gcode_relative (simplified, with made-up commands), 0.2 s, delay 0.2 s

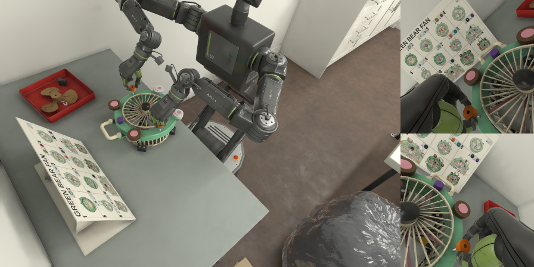R 447 -179 160, -2 -1 -100, 98 -21 -1, 9, tips 15 29 124, 15 62 126, 7 45 62, -10 43 56, -22 42 51. L 490 45 163, 0 -1 -100, -98 20 0, 9, tips 15 -31 124, 15 -63 126, 6 -45 63, -10 -43 56, -22 -42 51. Base. Camera 921 536 962, -50 -35 -79, -68 72 12

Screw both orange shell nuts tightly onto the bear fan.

T1 G91 G1 X0.1 Y-0.5 Z-8.7 A0.0 B0.0 C0.0 S0.0
T2 G91 G1 X0.0 Y0.4 Z-9.1 A0.0 B0.0 C0.0 S0.0
